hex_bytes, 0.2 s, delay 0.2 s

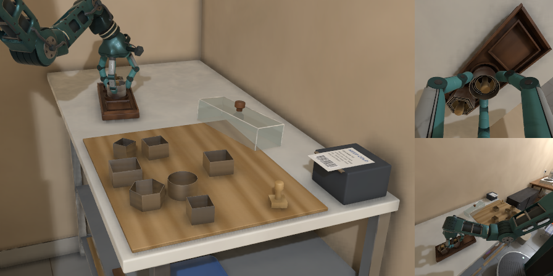R -262 482 1468, -1 100 1, -89 0 -46, 51, tips 0 -32 152, 30 17 152, -30 17 152. Camera 541, 1 40 91, 100 -2 0

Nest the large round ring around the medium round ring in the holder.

804809811800800800C1F8007F980D81980680D7EF808804
